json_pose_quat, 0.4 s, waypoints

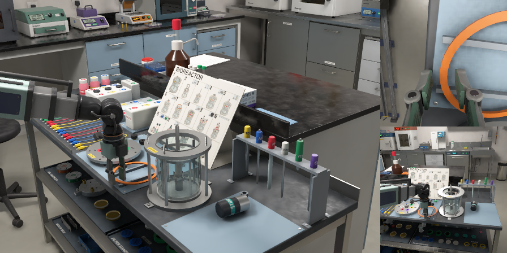R 542 -195 807, 0 0 -100, 99 16 0, 30. Base. Camera -18 -1361 1501, 55 75 -38, 80 -60 -2
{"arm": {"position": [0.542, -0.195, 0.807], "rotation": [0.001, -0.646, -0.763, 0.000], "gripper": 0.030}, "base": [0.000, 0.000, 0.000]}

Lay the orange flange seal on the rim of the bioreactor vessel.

{"arm": {"rotation": [0.001, -0.646, -0.763, 0.002], "gripper": 0.000}}
